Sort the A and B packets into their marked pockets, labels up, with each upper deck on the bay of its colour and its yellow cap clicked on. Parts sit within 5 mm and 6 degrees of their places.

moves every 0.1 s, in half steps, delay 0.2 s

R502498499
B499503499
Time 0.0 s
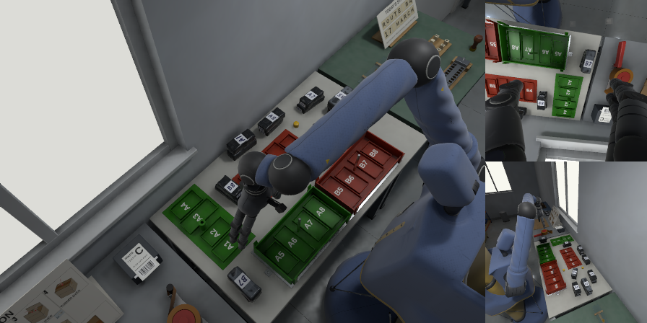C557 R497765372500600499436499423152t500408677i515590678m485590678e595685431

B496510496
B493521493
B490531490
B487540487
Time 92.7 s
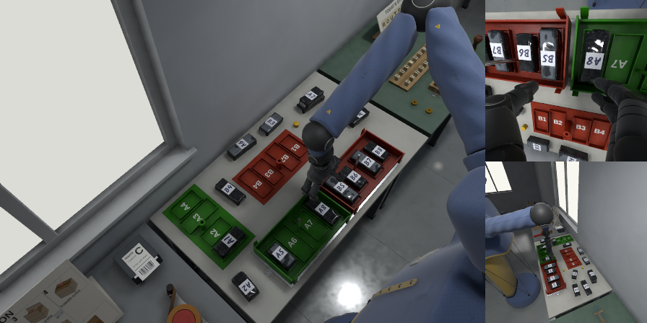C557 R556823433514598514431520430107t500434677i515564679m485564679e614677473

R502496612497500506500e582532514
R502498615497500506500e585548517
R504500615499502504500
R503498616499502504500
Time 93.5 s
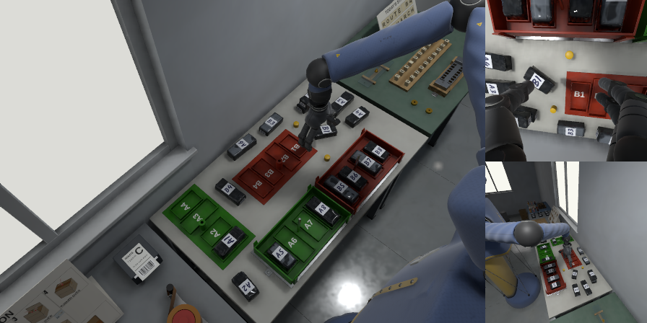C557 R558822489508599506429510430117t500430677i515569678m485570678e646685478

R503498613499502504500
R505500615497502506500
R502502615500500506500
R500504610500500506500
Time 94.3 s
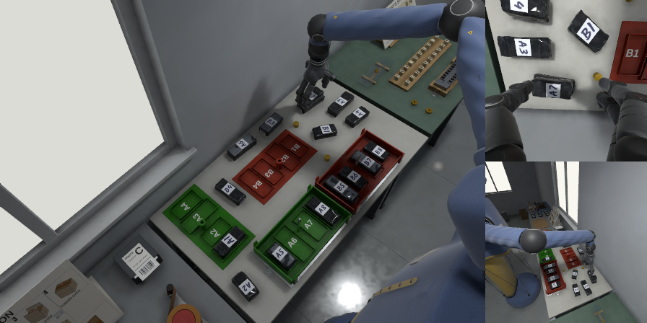C557 R559825540501600500427501431117t500429677i515569678m485570678e639697480

R500514514
R497506500
hold
hold
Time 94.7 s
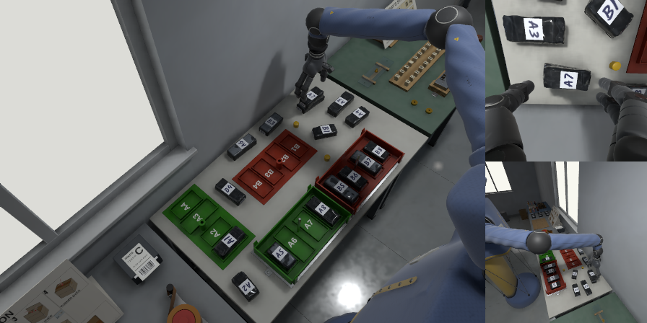C557 R560829548500600499428499431117t500429677i515569678m485570678e636702480

hold
hold
R500504494501502501500
R501514493
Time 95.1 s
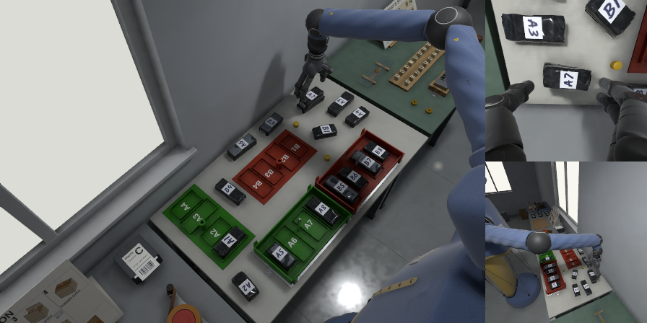C557 R559829548500600500428500431117t500429677i515569678m485570678e636702480

R503524492500502500500
R500530492500502500500
R499530493
R499526496t500505500i500497500m500495501
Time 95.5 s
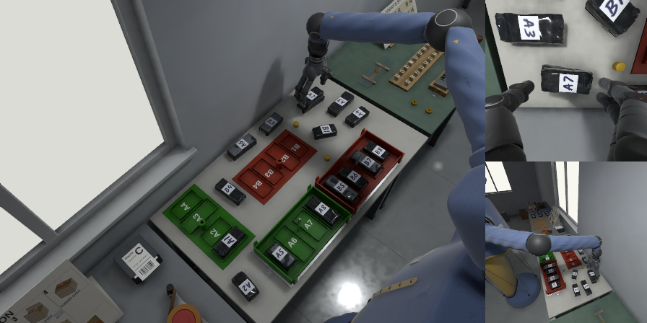C557 R560833547500600500427500432117t500429677i515569678m485570678e637704481

R500518497t500511500i500489500m500488501
R500512497m500489500
R500504497t500501500i500501500m500501500
R503502497t500504500i500500501m500499500
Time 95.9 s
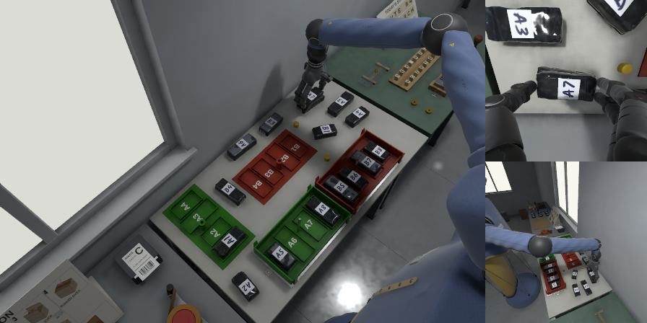C557 R559839547500600500426500432106t500435677i515564678m485563678e636708481

R501504499t500508501i500497501m500496501
Ri500494501m500494501
R500486497t500510500i500491500m500491500
R500474492
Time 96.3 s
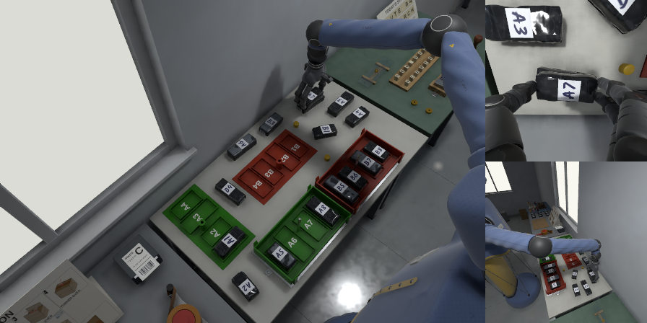C557 R560840547500600500426500432106t500436677i515565679m485565678e636709481

R499470473500494500500i500492500
R496472451501486499500i500493500e516478499
R494472421501476499500e524474499
R490470397500468500500e534472497
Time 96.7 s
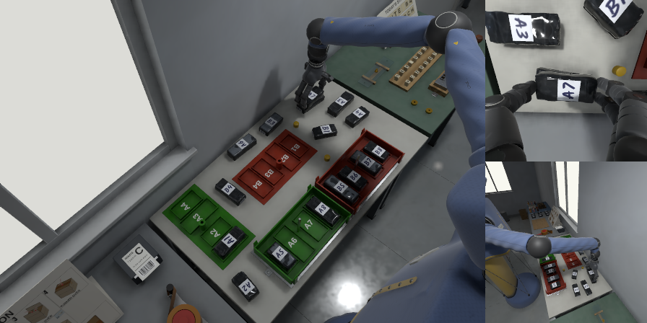C557 R559836542500600501430500429105t500436677i515564678m485564678e640705481

R487474383499464501500e531478497
R487478377499462499500e523482497
R487478377499460499500e517482497
R487480377497462500500e511484497
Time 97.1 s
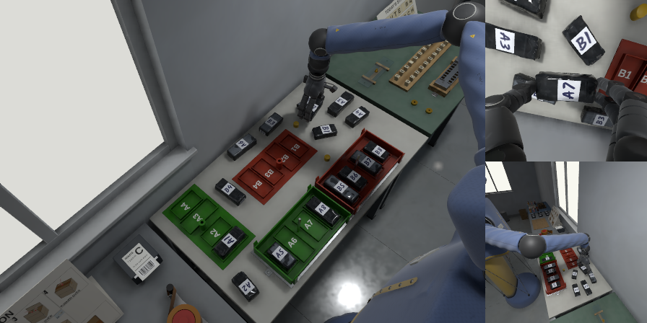C557 R557831518500600502451501413105t500436677i515564678m485564678e648698480

R488482376497462500500e506486497
R488480378499462499500e497484497
R487482374499460499500e493488499
R486480376497460500500e487488499
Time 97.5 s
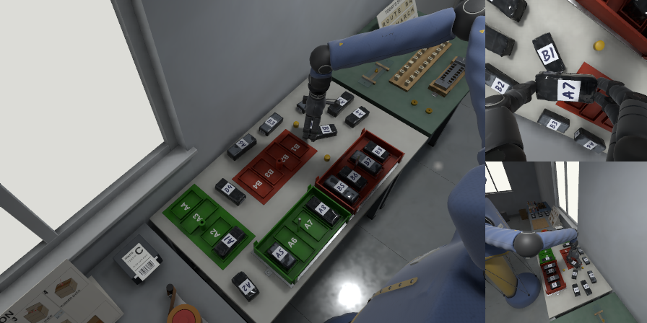C557 R554827495499600502475501403105t500436677i515564678m485564678e651694479

R487482377497462500500e482486499
R488482378499462499500
R487482377499462499500
R484480377499462499500
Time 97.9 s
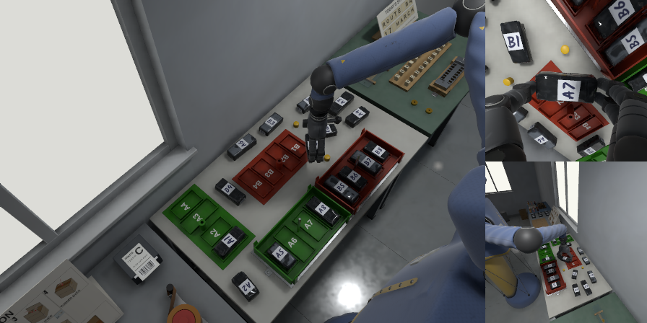C557 R551824468499600502504502400105t500436677i515564678m485564678e648690479

R486482378497462497500e449482497
R487484377497460500500e442482493
R487488377497462500500
R488494378499462499500
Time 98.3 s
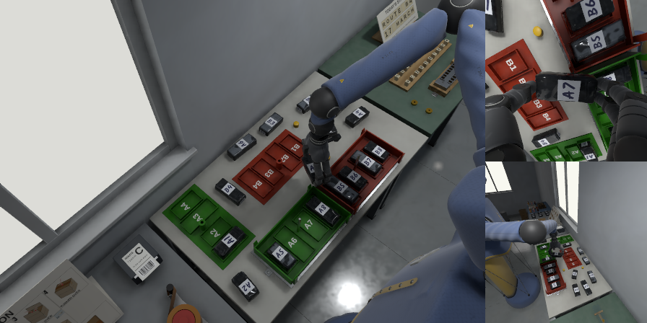C557 R548820438499600501537502407105t500436677i515564678m485564678e634685478

R487508383499464499500
R488520390499466499500e415516492
R488534410499472499500e421526492
R491546429497478500500e436540493
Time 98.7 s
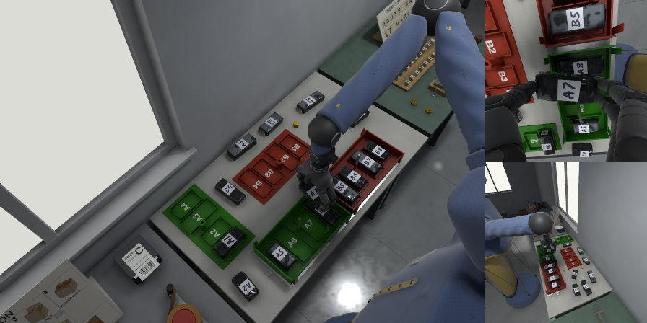C557 R545822413500600501561501421105t500436677i515564678m485564678e614686475

R496558451497486500500
R499562470499492501500
R500550486
R500530494500498500500
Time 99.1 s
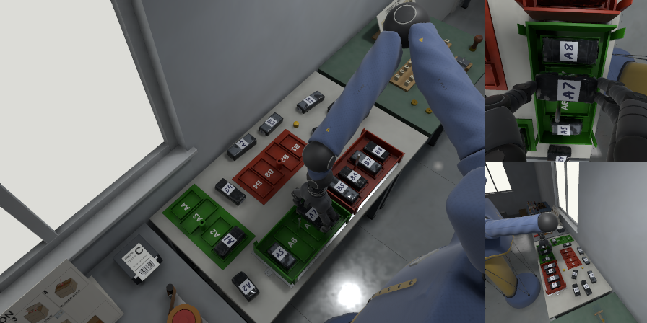C557 R544834401500600500570500429105t500436677i515564678m485564678e602696474

R499512496
hold
R500496497
hold
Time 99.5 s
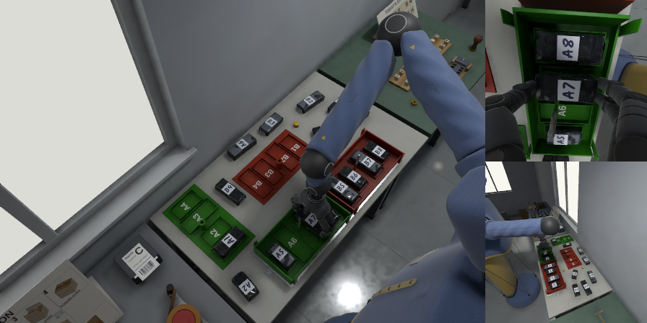C557 R544839401500600500571500430105t500436677i515564678m485564678e600700474

hold
hold
R500500497
R503502497
R504504496500498500500
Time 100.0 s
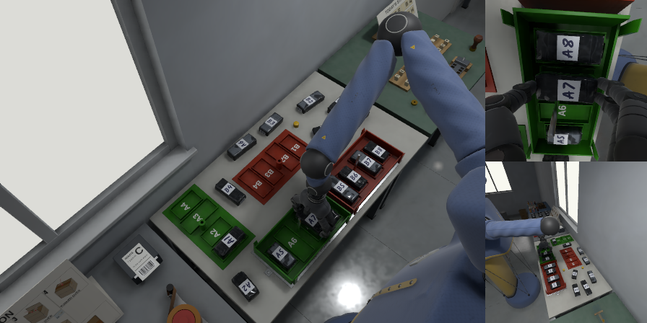C557 R544839401500600500571500430105t500436677i515564678m485564678e600700474

R503506497
R500508497
R500508497
R500506497
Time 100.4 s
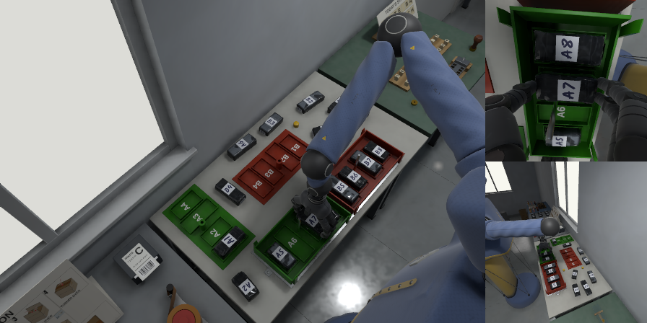C557 R545840401500600500572500430105t500436677i515564678m485564678e600702475

R500506497
R500506497e506506503
R499506499e500504500
R499506499e506508503
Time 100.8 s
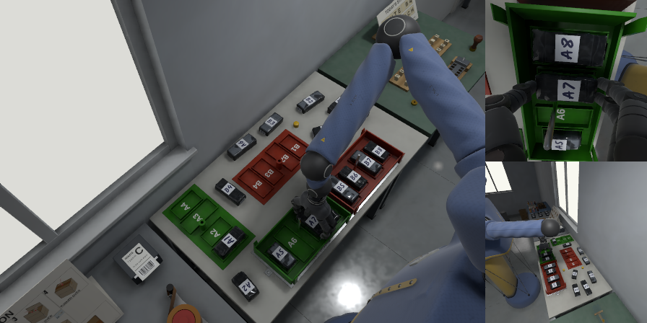C557 R545843401500600500572500430105t500436677i515564678m485564678e600703475

R500506497e504508501
R500506497t500505500i500497500m500496500
Rt500499500i500500501m500500501
Rt500499500i500501500m500501500
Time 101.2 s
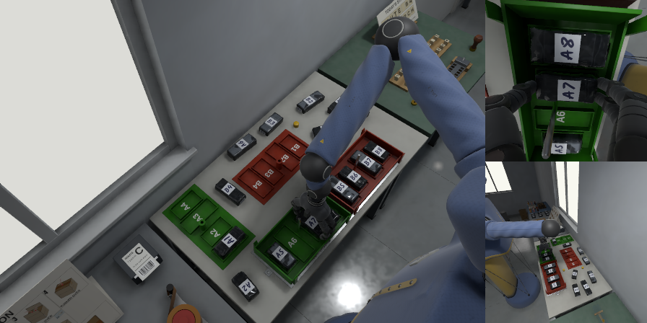C557 R545845401500600500572500430105t500436677i515564678m485564678e599704475

Rt500498500i500502500m500502500
hold
Rt500499500
Ri500499500
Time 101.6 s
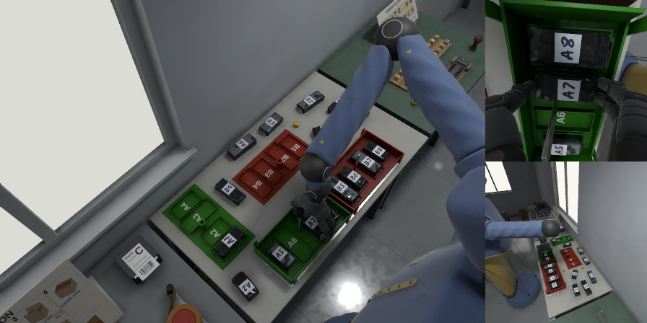C557 R544845401500600500572500430109t500434676i515566678m485565678e599704475

Rt500499500i500500499
hold
Rt500499500i500501500
hold
R500490497t500499500
R500476497
R497454500500502500500
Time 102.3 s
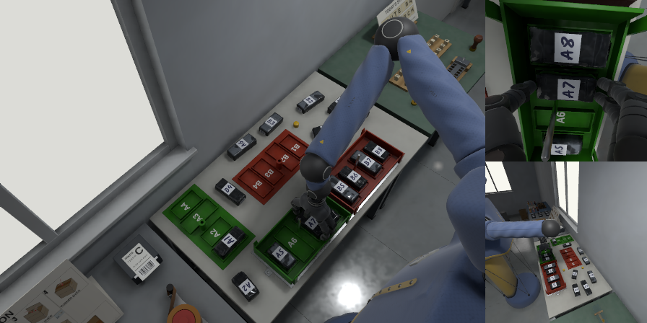C557 R545845401500600500572500430111t500433677i515567678m485566678e600704475

R493426507500506500500
R486412520500512500500t500492500i500508500m500509500e538432501
R477418531499518501500t500491500i500513500m500514500e542436500
R465432547499526501500t500491500e545452503
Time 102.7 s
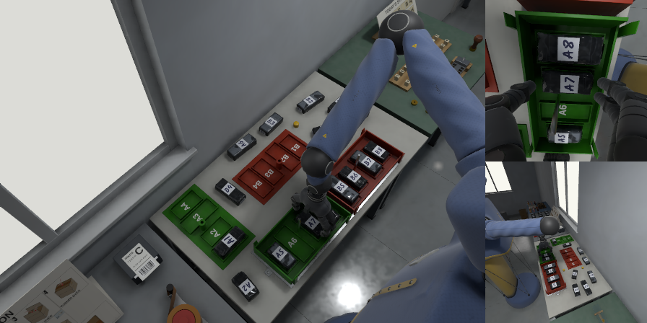C557 R544835402500600500570500429112t500432677i515567678m485566678e602697475

R453446564499534501500t500493500m500506500e544470504
R445466578499542501500t500495500e538488507
R435482591499548504500e530502507
R430496596499552504500e520514508
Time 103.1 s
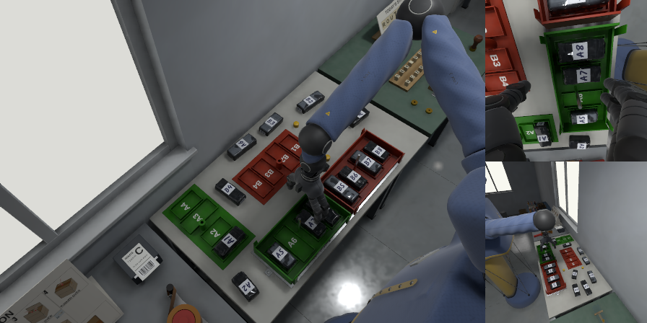C557 R535819415498600499552500414136t500421677i515579678m485580678e612685475

R430506599499554504500e507524507
R431514598500554506500e496528504
R431516598503554506500e490532504
R432518596503552506500e483534503
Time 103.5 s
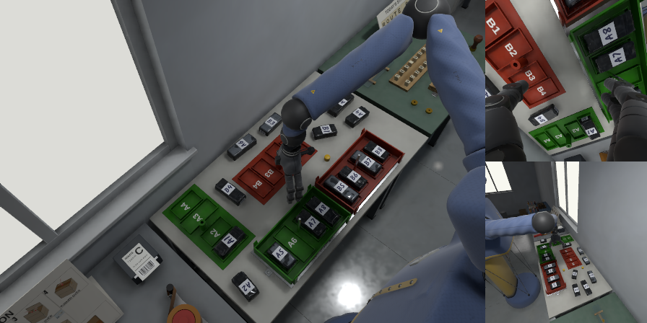C557 R522819434496600498519499402138t500419677i515579678m485580678e614687476

R430518599503552506500e476536501
R430518596504552507500e470534499
R431520595504552507500e462536496
R431522595506554506500e453540493
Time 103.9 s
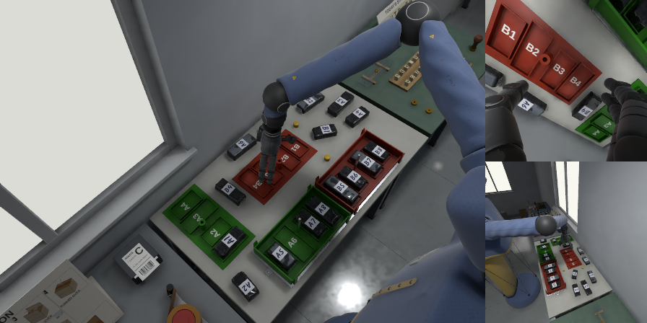C557 R506823457492600500479498402138t500419677i515579678m485580678e610694476

R431526595506552506500e448544490
R437528586506548506500e449546489
R448530572504540504500e446542486
R463530548506528503500e458540489
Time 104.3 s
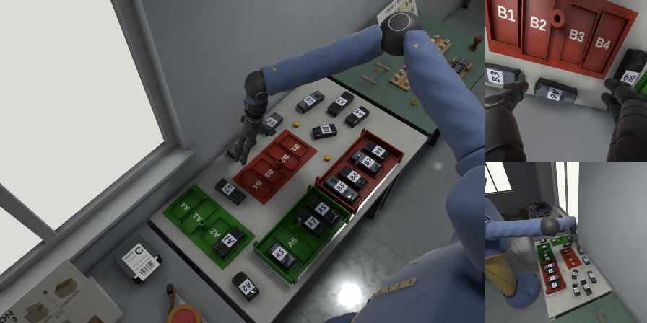C557 R491828479490599505442499419138t500419677i515579678m485580678e600701474

R480524523506514503500e476528493
R492516506503506503500e489520497
hold
hold
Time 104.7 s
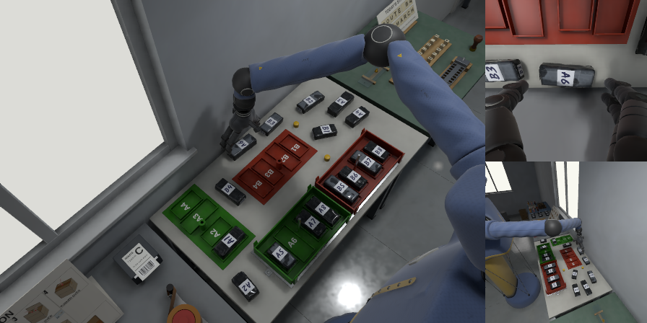C557 R483835491490599509425499434138t500419677i515579678m485580678e591708472

hold
hold
hold
R501500496500500497500
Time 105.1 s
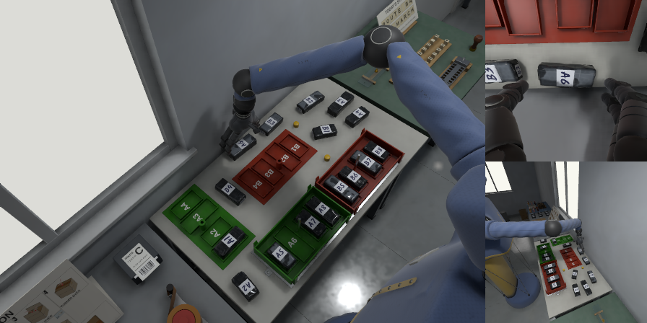C557 R483836491490599510425498434138t500419677i515579678m485580678e591709472

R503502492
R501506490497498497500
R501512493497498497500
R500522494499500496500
